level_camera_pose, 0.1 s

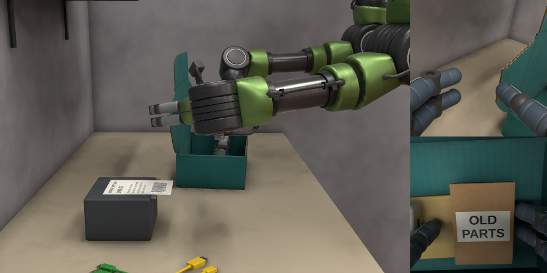R 38 334 1191, -14 99 1, 5 0 100, 73, tips 0 -47 145, 12 42 146, -12 45 146. L -69 180 952, -62 22 75, 77 0 64, 33, tips 0 25 145, 12 -25 146, -12 -24 147. Base. Camera 363, 0 23 97, 100 0 0
R510584548486599501505500600073t500500500i500500500m500500500 L483545488438522575577500564033t500500500i500500500m500500500 B500500500

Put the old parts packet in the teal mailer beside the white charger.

R510578548486599501505500600073t500502500i500501500m500502500
